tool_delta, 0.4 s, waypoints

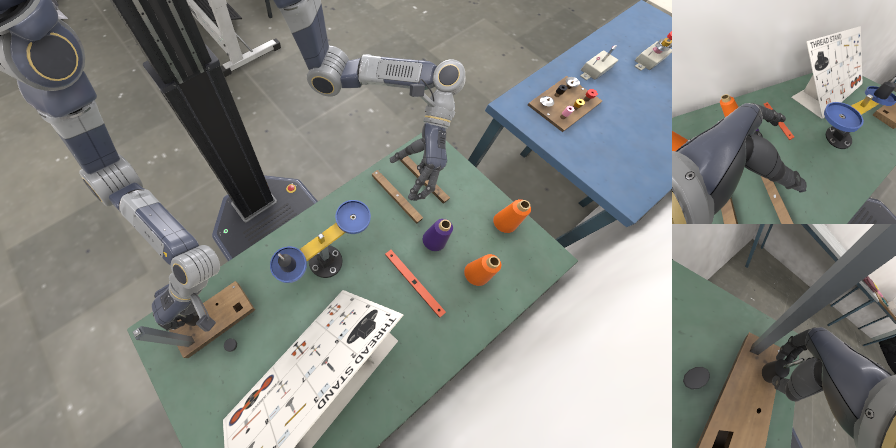R -373 818 116, 0 100 1, -89 0 -46, 23, tips 15 29 124, 24 67 125, 7 66 125, -10 41 57, -21 41 52. L 158 697 429, -57 79 -23, -37 0 93, 96, tips 15 11 124, 24 -103 125, 6 -104 125, -10 -40 66, -22 -39 60. Base. Camera 900, -1 92 40, 100 1 0

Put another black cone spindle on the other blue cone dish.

R493488468500500485485t503527490i498485495m499485494r500503498l500501499 L500500500t500499500i500498500m500500500r500500500l500500500 B500500500
